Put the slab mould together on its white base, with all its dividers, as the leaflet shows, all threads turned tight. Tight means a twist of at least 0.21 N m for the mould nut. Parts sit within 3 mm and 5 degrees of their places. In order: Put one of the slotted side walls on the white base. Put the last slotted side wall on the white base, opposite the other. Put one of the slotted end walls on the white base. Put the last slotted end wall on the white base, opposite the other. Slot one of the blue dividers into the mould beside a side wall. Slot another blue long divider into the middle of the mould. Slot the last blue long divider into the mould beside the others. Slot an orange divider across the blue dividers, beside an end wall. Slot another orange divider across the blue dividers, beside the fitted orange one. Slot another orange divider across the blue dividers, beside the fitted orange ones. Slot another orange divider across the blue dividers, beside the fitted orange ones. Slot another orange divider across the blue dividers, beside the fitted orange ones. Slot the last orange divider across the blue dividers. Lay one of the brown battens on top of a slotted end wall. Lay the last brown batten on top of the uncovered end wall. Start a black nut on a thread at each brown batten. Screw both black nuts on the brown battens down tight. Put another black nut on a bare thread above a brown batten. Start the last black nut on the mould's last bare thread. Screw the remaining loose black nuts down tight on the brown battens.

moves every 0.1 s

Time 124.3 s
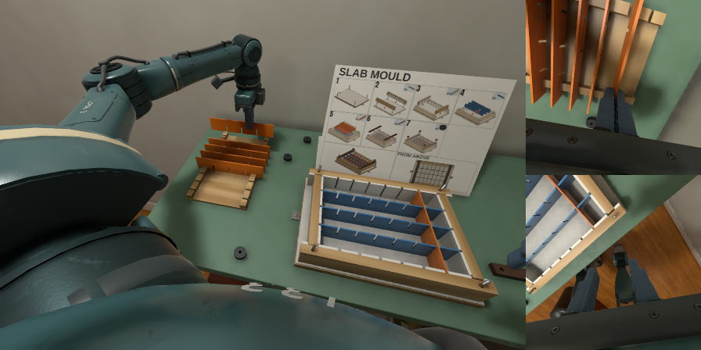C546 R587572277500600500576500436040e623528213 L491595399501600501520499598002e437546346 E540546

L524463481500488500500e508487504
L540481469500481500500e513494504
L547495463499478501500e519498505
L549499461499477500500
L550500461500476500500
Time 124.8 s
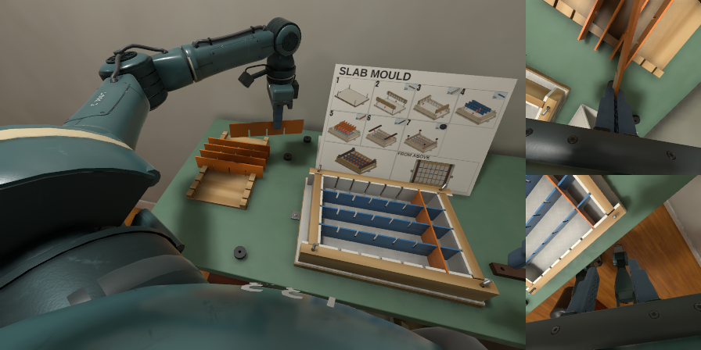C546 R587571277500600500576500436040e623528212 L513587381500600501484499599002e445542348 E540546

L549500461500476500500
L548501461500476499500
L548501462500476499500
L549500462499477499500
L549500461499476500500e542500497
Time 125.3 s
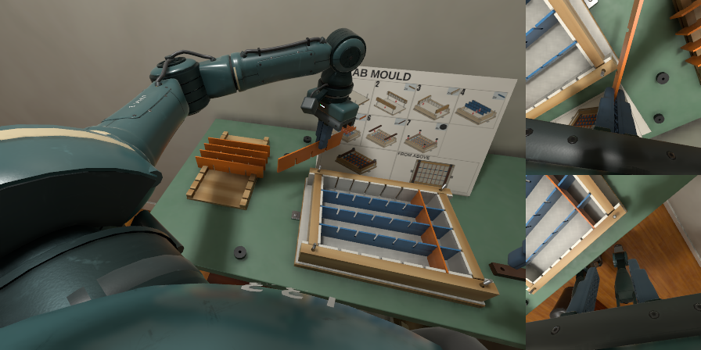C546 R587571277500600500576500436040e623528213 L539588360500600500443500582002e464545349 E540546

L549500461500476500500e544499494
L549500461500476500500e547500491
L549501461500476500500e546499488
L548500462500477499500
L549499462500477499500
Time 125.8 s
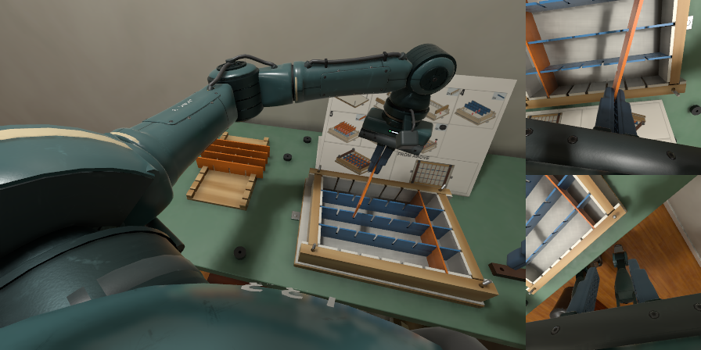C546 R587572277500600500576500436040e623528212 L566588339500600500413500550002e489545343 E540546

L548501462500477500500
L542506466500479500500
L534511473501483499500
L520519484500490499500
L509523492500495499500
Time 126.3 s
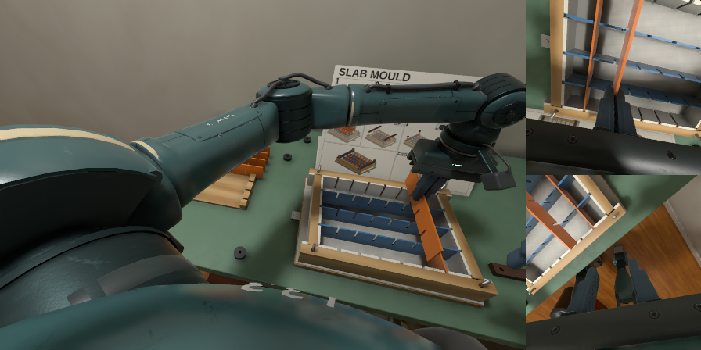C546 R587572277500600500576500436040e623528213 L583594325500600501402500522002e509547331 E540546

L503516498
L500506500500500500500
hold
L500500500
L500500500
L500501500
L500503500
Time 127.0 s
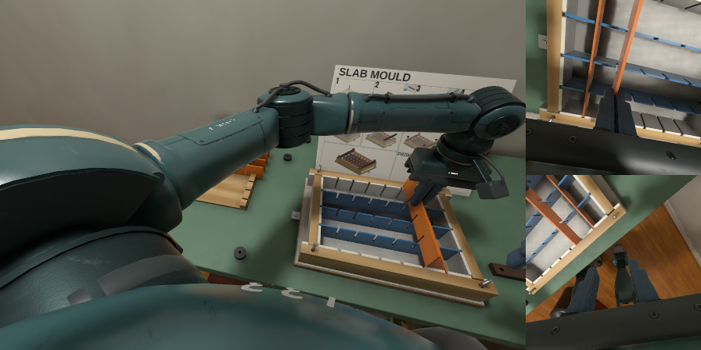C546 R587572277500600500576500436040e623528213 L584597325500600501402500521002e509549331 E540546

L500505500
L500506500
L500507500
L499507500
L500505500
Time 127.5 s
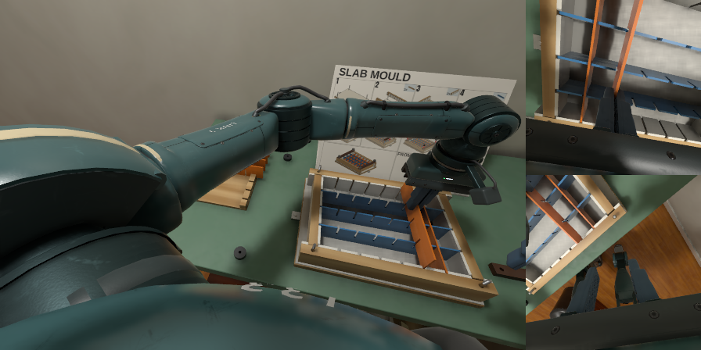C546 R587572277500600500576500436040e623528212 L584601325500600501402500521002e509551331 E540546

L500501500
hold
hold
hold
hold
L500509500e501500500
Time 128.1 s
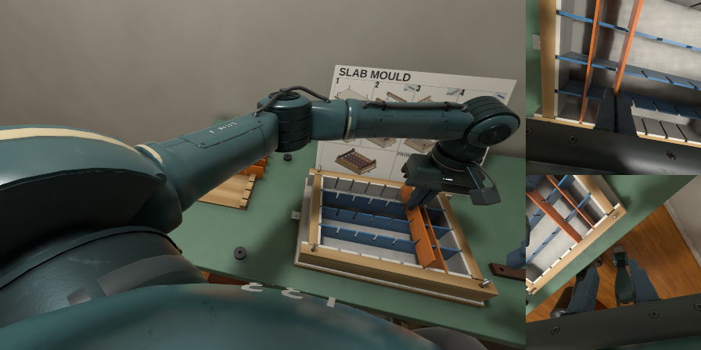C546 R587572277500600500576500436040e623528212 L584601325500600501402500521002e509551331 E540546

L500517500
L500519500
L500517500
L500514500
L500508500
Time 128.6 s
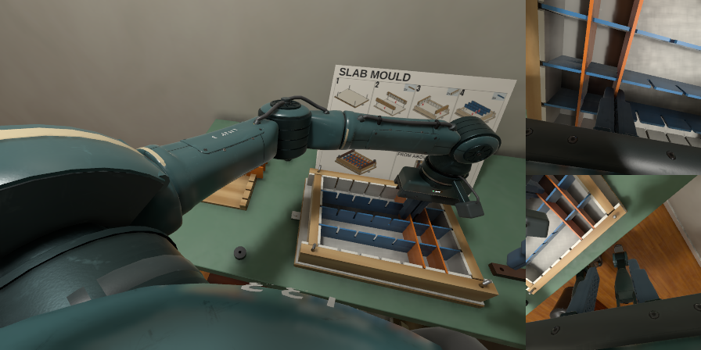C546 R587572277500600500576500436040e623528212 L584610325500600501402500521002e509554330 E540546

L500504500
hold
hold
L500502500500500500515
hold
hold
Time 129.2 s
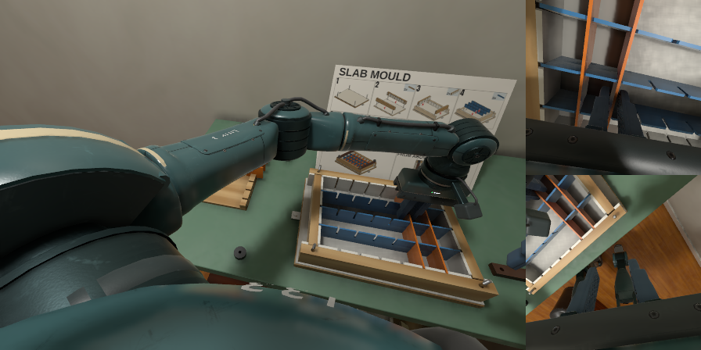C546 R587572277500600500576500436040e623528212 L584611325500600500402500521017e509555330 E540546

hold
L498490502500502500500
L496473506500504500500
L487469518500511500500
L473482535500522500500
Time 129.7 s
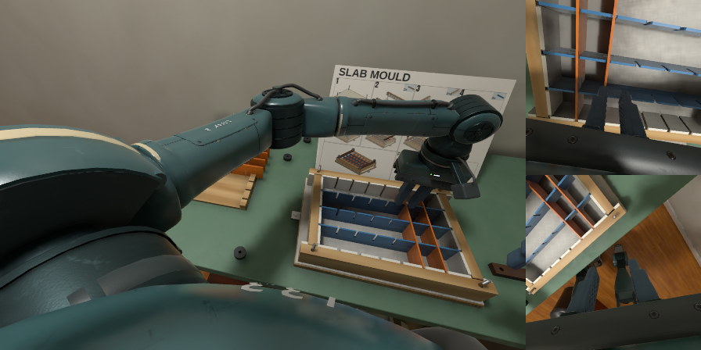C546 R587572277500600500576500436040e623528213 L580601331500600501406500534017e506551333 E540546

L463495547500529500500
L460500551500532500500e462496523
L461500550500533500500e462495519
L461500549500533500500e464495516
L458501548500531501500e463497513
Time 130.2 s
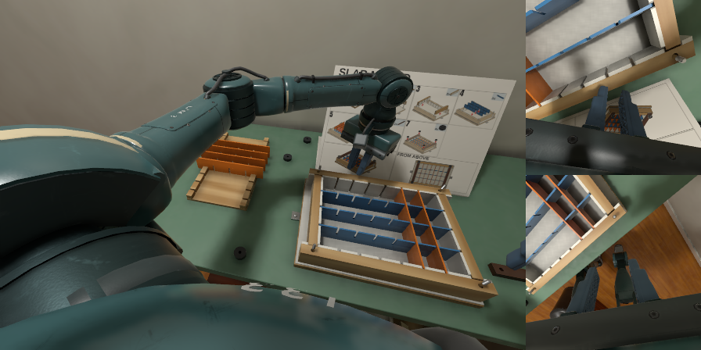C546 R587572277500600500576500436040e623528213 L558601357501600501441500581017e486549344 E540546

L454501544500529501500e461498511
L450500537500526500500e457497510
L445500531500522500500e452497508
L443500527500519500500e452498505
L442500524500518500500e451498501
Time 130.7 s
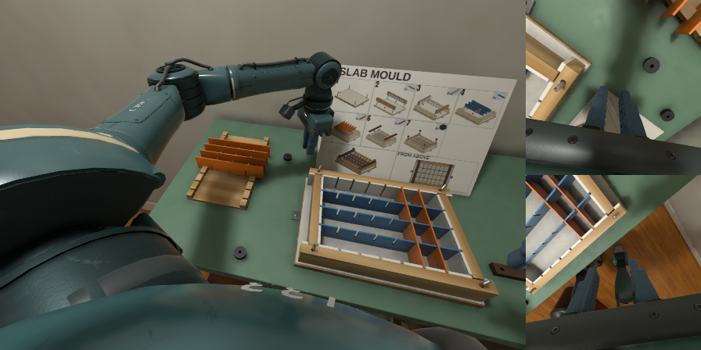C546 R587572277500600500576500436040e623528212 L529601375501600500480500598017e461548349 E540546

L441500523500518501500e452498497
L441500523500517501500e456496495
L441501523500517500500e458495493
L442501523500517500500
L447500521500515500500
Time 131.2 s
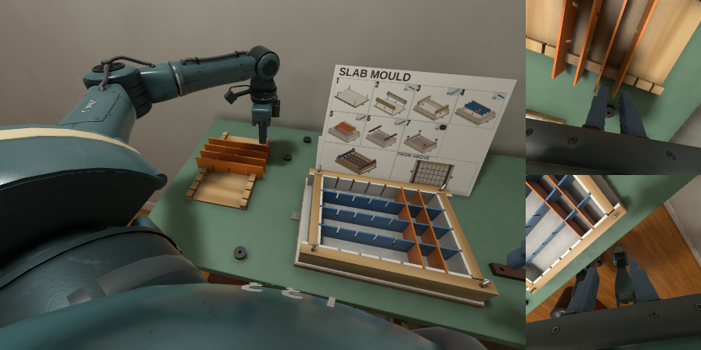C546 R587572277500600500576500436040e623528212 L497601388501600500512500599017e437546346 E540546

L457500517500512501500
L472500510500508501500
L487500505500504500500
hold
hold
hold
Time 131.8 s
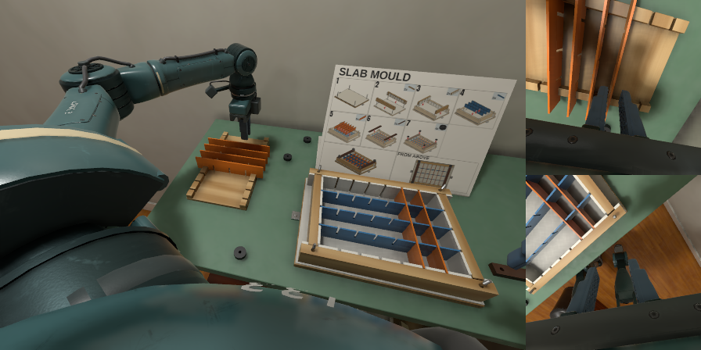C546 R587572277500600500576500436040e623528212 L487601392501600500522500598017e430545343 E540546

L501512500
L500523501
L500527501
L500522500
L500514499
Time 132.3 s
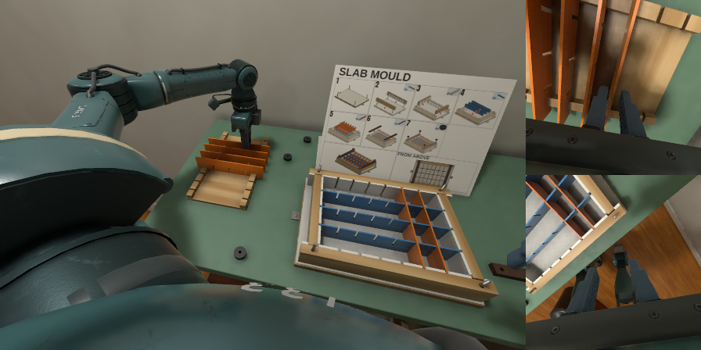C546 R587572277500600500576500436040e623528212 L487611392501600500522500598017e431548343 E540546

hold
hold
L500500500500500500483
hold
hold
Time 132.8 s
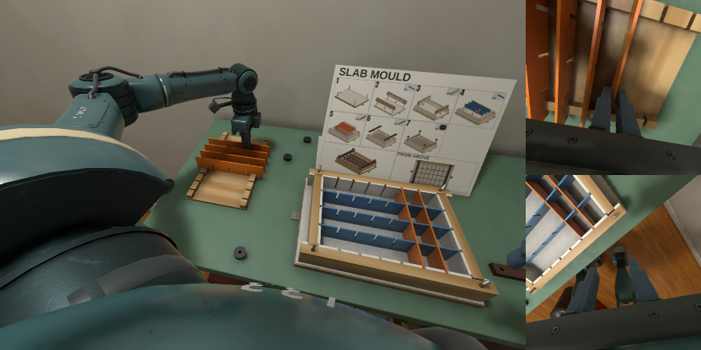C546 R587572277500600500576500436040e623528213 L487613392501600500522500598004e431549343 E540546

hold
hold
hold
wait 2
L500479500
L501458500501501500500
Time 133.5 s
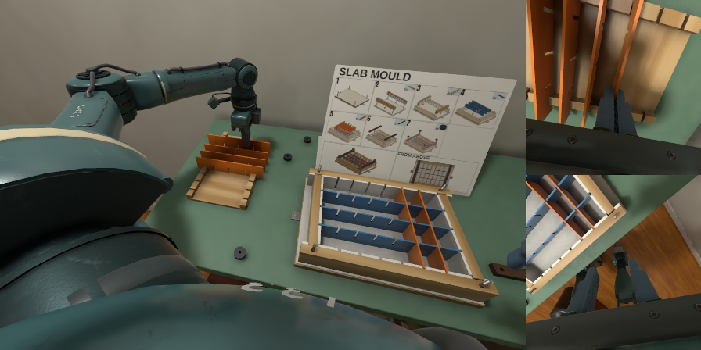C546 R587572277500600500576500436040e623528212 L487606392501600500522500598002e430548343 E540546

L505446496501503501500e500481502
L512446489500506501500
L527464476499514500500
L540486463499522500500
L548497456499525500500
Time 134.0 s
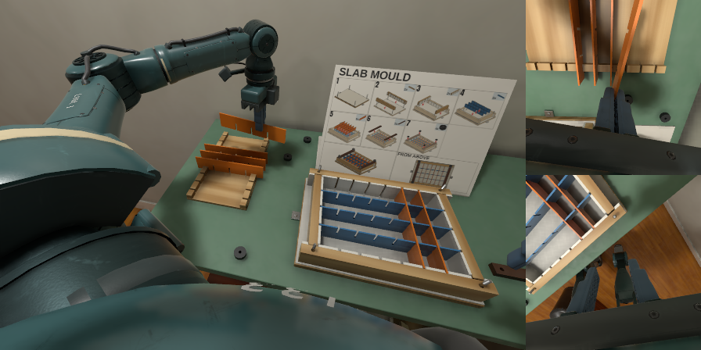C546 R587572277500600500576500436040e623528212 L501588379500600501546499589002e433542345 E540546

L549500454499526500500
L548500455500526500500
L548500456500525500500e533500507
L548500456499525500500e537499506
L548501455499526500500e543501504
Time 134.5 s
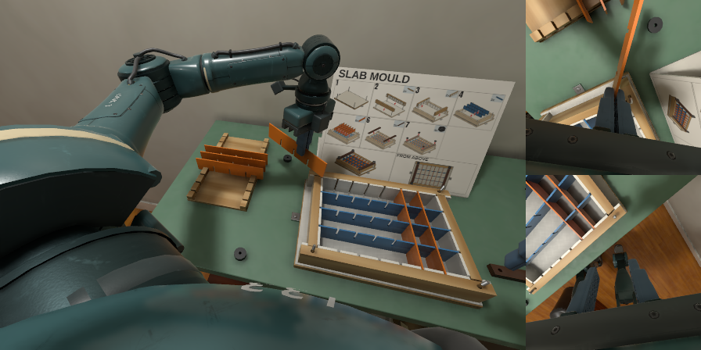C546 R587573277500600500576500436040e623529213 L527589355499600500582500558002e451544349 E540546

L547501455500526499500e545501502
L548500455500525499500e548500499
L547500456500525500500e552501495
L547499457500525500500e553498491
L548500456499526499500
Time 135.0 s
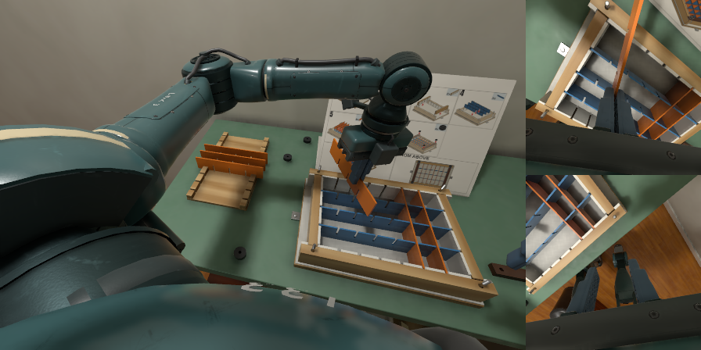C546 R587572277500600500576500436040e623528213 L553588331499600501599501513002e478543347 E540546

L547501456499525499500
L542505460500522499500
L534511468500518499500
L522519479500512500500
L510524490500506500500
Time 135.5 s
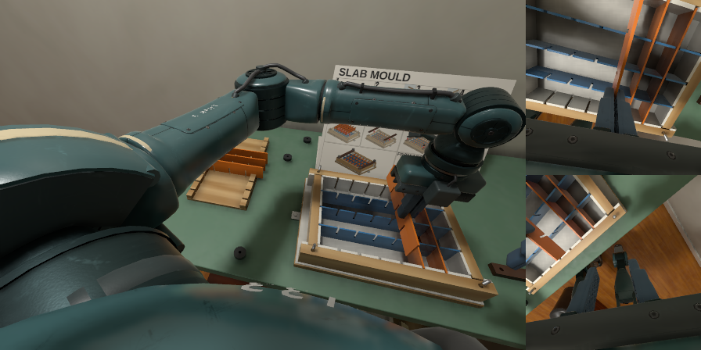C546 R587572277500600500576500436040e623528213 L571595314499600501598501479002e500545338 E540546

L503517497
hold
hold
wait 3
L499500501
hold
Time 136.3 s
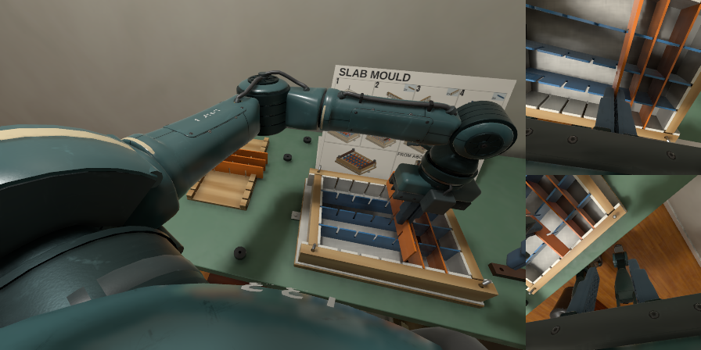C546 R587572277500600500576500436040e623528213 L571597314500600501598500479002e500547337 E540546

hold
hold
L500501500
L500503500
L500505500
L500506500
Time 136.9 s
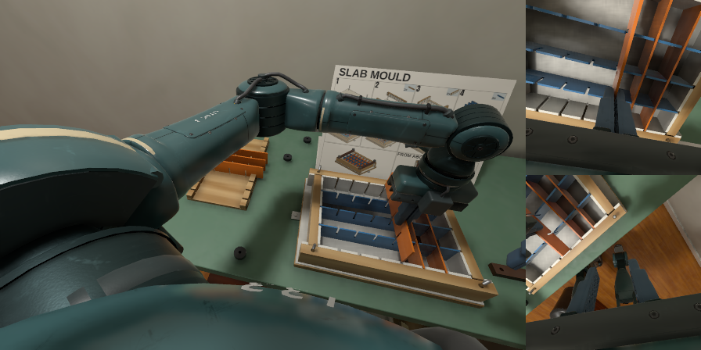C546 R587572277500600500576500436040e623528212 L571599314500600500598500479002e500548337 E540546

L500507500
L499507500
L499505500
hold
L500500500
hold
L500501500
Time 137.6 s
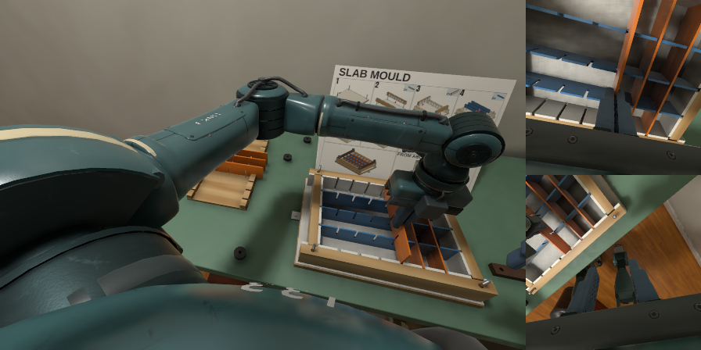C546 R587572277500600500576500436040e623528212 L571601314500600500598500479002e500550337 E540546

L500508500
L500516500
L500519500e500506499
L500517500
L500513500
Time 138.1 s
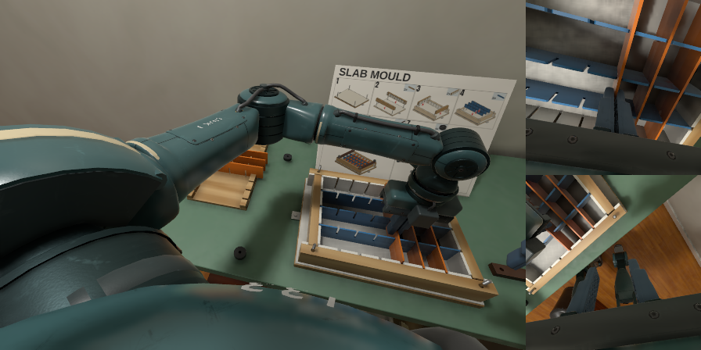C546 R587572277500600500576500436040e623528212 L571609314500600501598500479002e500552337 E540546

L500508500
L500504500
hold
hold
L500502500500500500515
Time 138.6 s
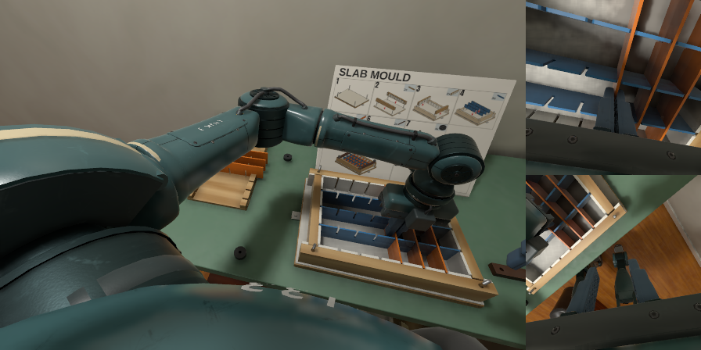C546 R587572277500600500576500436040e623528213 L571610314500600501598500479002e500553337 E540546

hold
hold
hold
L498490501
L496474502500499500500
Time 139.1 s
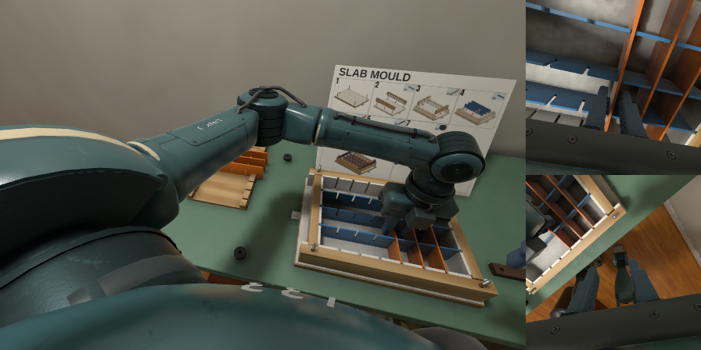C546 R587572277500600500576500436040e623528212 L571608314500600500598500479017e500553337 E540546

L483470509500495500500
L464482517500490500500
L450494525500486500500
L446499526500484500500e444497520
L445500526500484501500
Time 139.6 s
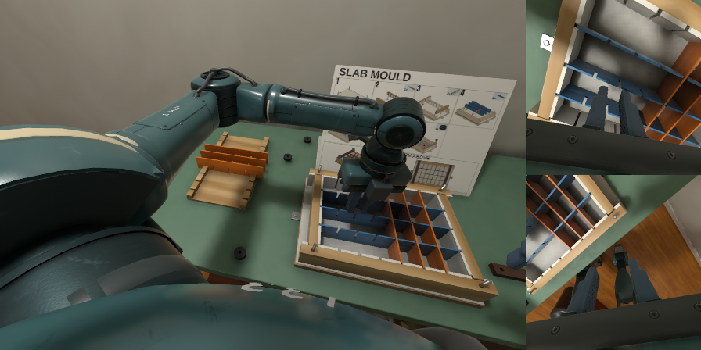C546 R587572277500600500576500436040e623528212 L549601325500600501600500501017e480549346 E540546

L446500526500484501500
L447501528500483500500
L449501531500482500500
L451500535500478501500
L455500539499474501500
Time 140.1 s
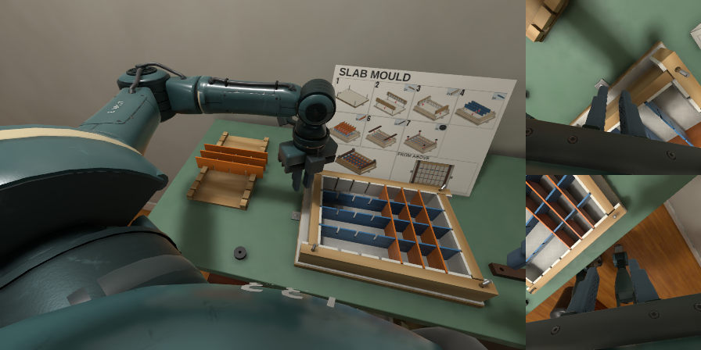C546 R587572277500600500576500436040e623528212 L521601342500600501593500537017e449548348 E540546

L459501543499472501500e459492492
L461501546500470501500
L462500546501469500500
L463501546501469500500
L463500547500470500500
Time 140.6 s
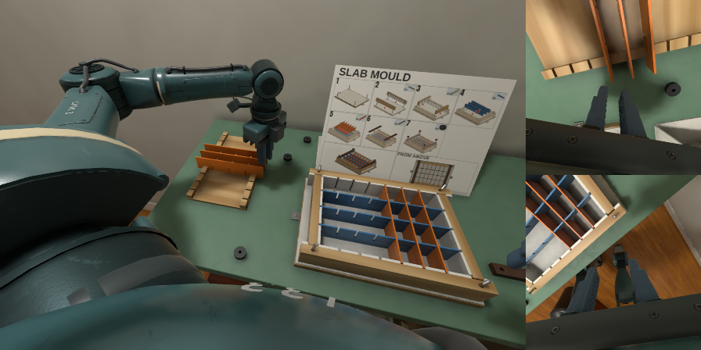C546 R587572277500600500576500436040e623528213 L500601366500600500558500581017e430545343 E540546

L462500547500469500500
L466501541501472501500
L473501533501478501500
L483500522500486500500
L493500509
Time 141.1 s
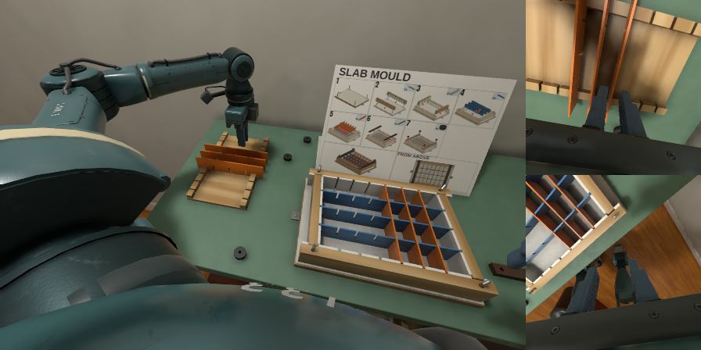C546 R587572277500600500576500436040e623528212 L485601384501600500522500598017e424545340 E540546

hold
hold
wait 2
L501500500
hold
hold
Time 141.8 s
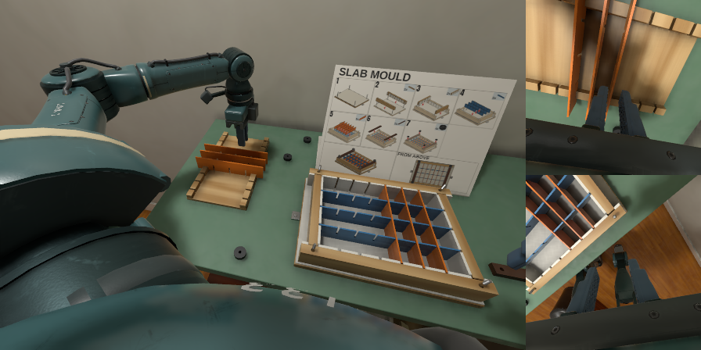C546 R587572277500600500576500436040e623528213 L486601384501600500522500598017e424545340 E540546

hold
L500512500
L500523500
L500527500
L501523500501500500500e502501501
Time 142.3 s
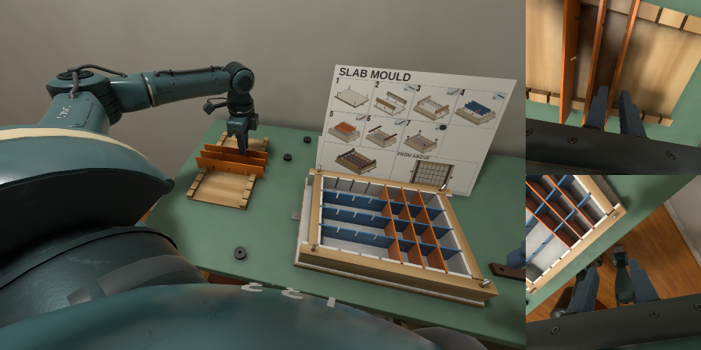C546 R587572277500600500576500436040e623528212 L486611384500600500522500598017e425547340 E540546

L500514499e500500500
hold
hold
L500500500500499500483
hold
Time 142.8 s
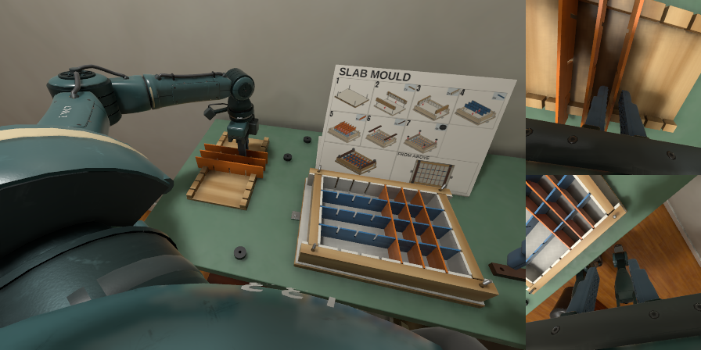C546 R587572277500600500576500436040e623528213 L486613384500600501521499598013e425547341 E540546

hold
hold
hold
hold
L500481500
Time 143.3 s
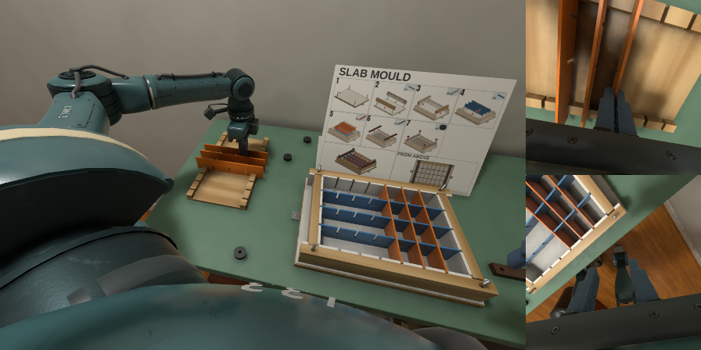C546 R587572277500600500576500436040e623528212 L486612384500600501521499598002e425547340 E540546

L501462500
L503449498500502500500
L507448494500505501500
L521462482500512501500
L536481469499520500500
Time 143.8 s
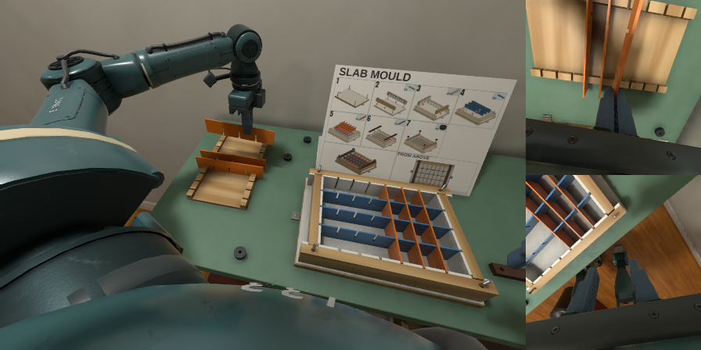C546 R587572277500600500576500436040e623528213 L492589378500600501534499594002e426542341 E540546

L544493462499526500500e522497510
L545498460499527500500
L545500459500527500500
L544501459500526500500
L545501459499527500500
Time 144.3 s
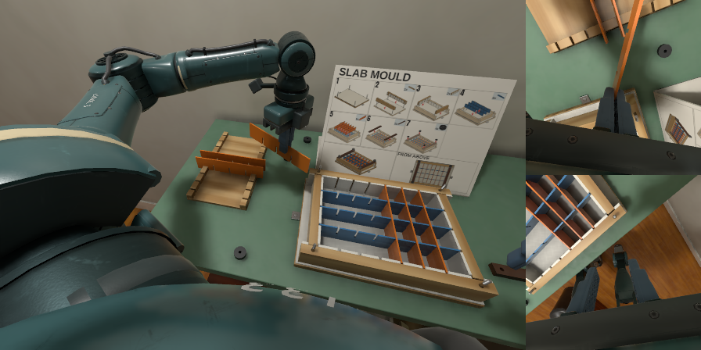C546 R587572277500600500576500436040e623528213 L516588356499600501575500566002e441543347 E540546

L545500460499527500500
L545500461500526499500e544500505
L545500460500526499500e545497503
L545500460500526500500
L544500460500526500500
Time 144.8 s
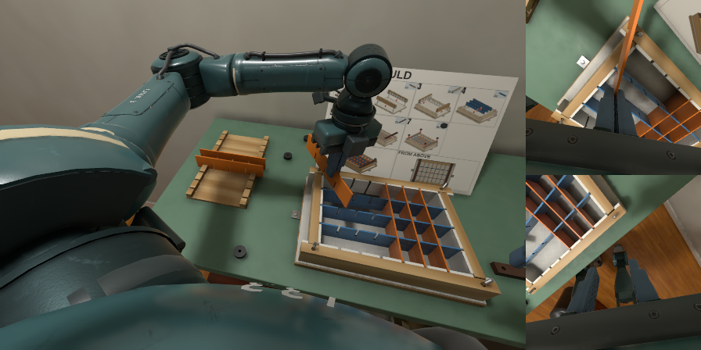C546 R587571277500600500576500436040e623528213 L541587335499600501598501522002e465542349 E540546

L545500459499527500500
L544502460499526499500
L538506466500522499500
L530512473500518499500
L518519484500511500500
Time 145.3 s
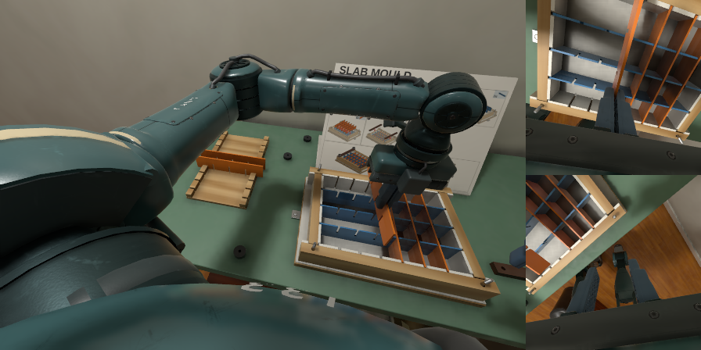C546 R587571277500600500576500436040e623528213 L561591317500600501598500481002e490544343 E540546

L508523493500505500500
L502516498
hold
hold
hold
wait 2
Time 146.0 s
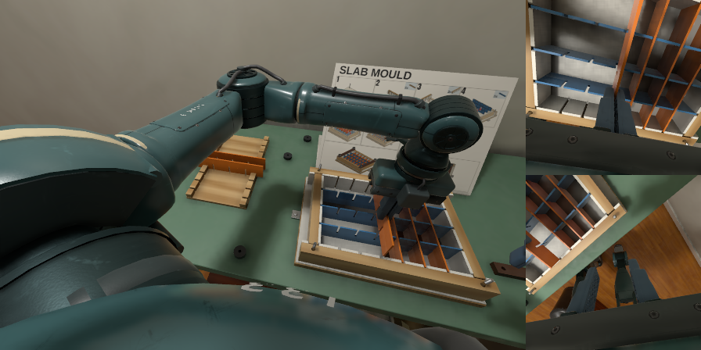C546 R587571277500600500576500436040e623528213 L562596316500600501598501479002e492547342 E540546

L499499501
hold
hold
hold
L500502500
L500503500
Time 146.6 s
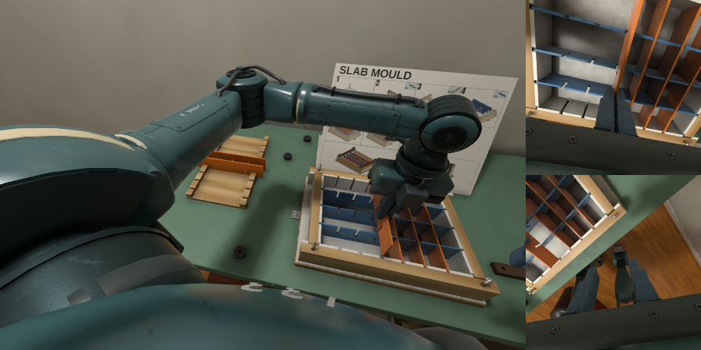C546 R587571277500600500576500436040e623528213 L562597316500600501598501479002e492547342 E540546

L500505500
L500506500
L500507500
L500507500
L499506500
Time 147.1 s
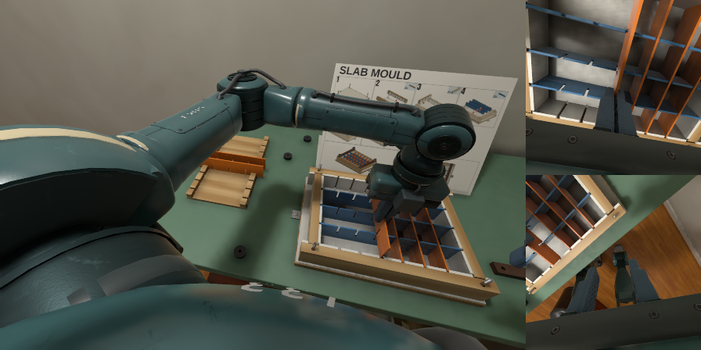C546 R587571277500600500576500436040e623528213 L562600316500600502598501478002e492548342 E540546

hold
hold
hold
L500508500
L500517500
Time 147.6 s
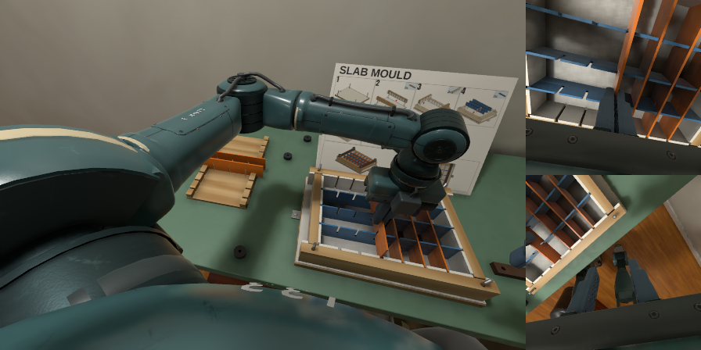C546 R587571277500600500576500436040e623528213 L562602316500600501598500479002e492550342 E540546

L500520500
L500517500
L500513500
L500508500
L500504500
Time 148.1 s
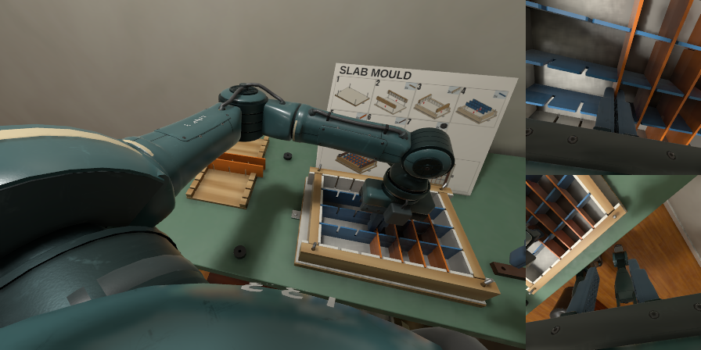C546 R587571277500600500576500436040e623528213 L562609316500600501598500479002e491554341 E540546

hold
hold
L500502500500500500515
hold
hold
hold
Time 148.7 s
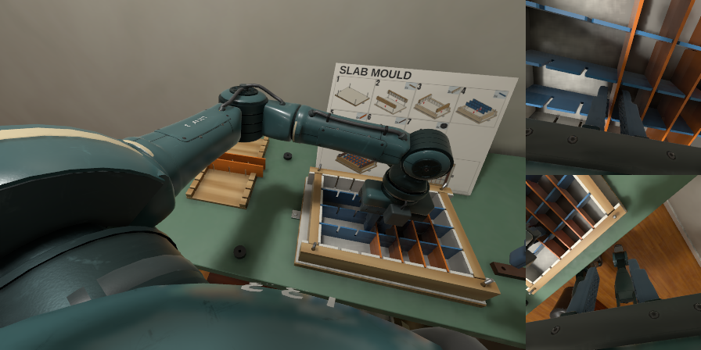C546 R587571277500600500576500436040e623528213 L562610316500600501598501479017e491554341 E540546

R506500498 L498489502
R518500496 L496473506
R529500493 L489464515
R537500491 L479466529
R535500492 L474473536
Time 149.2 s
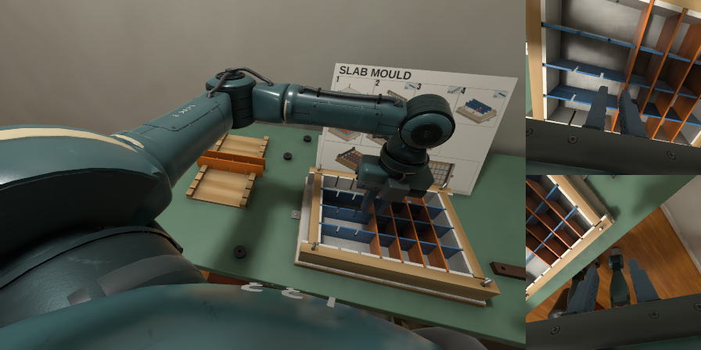C546 R598571275500600500576500435040e624530206 L556597323500600501598500479017e485548345 E540546

R528500494 L476480531499500500500e470486510
R518500496 L484489520e480490506
L494495509e492497502
hold
L500500500
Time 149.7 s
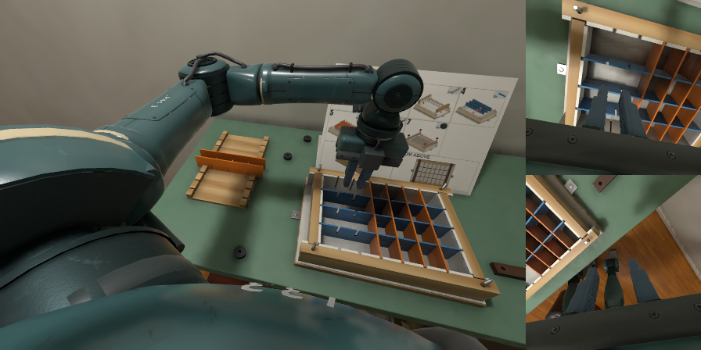C546 R606571273500600500576500436040e625531201 L549591332500600500598500478017e476544347 E540546

R500501500
hold
B500500501
B500499509
B501496524
B502492541
